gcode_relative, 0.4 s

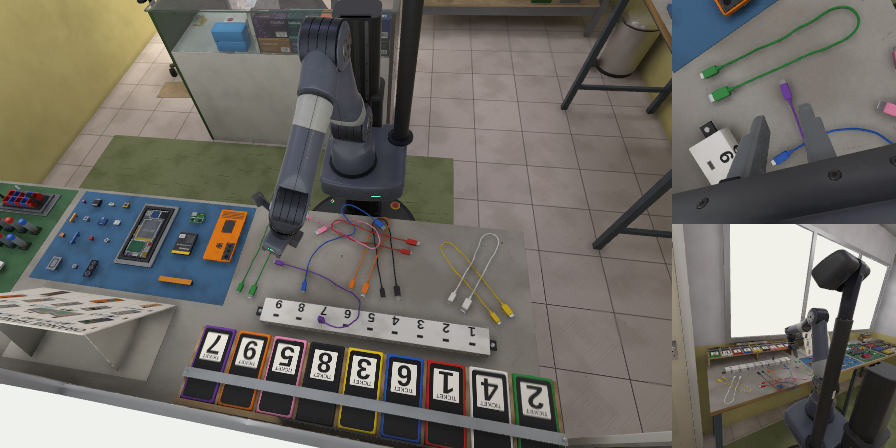R 483 -133 123, -10 -33 -94, -96 28 0, 31. Base. Camera 892 137 908, -52 -15 -84, -15 99 -8

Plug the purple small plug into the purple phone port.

G91 G1 X-0.5 Y-1.2 Z-7.8 A-0.1 B0.1 C-0.2 S30.8
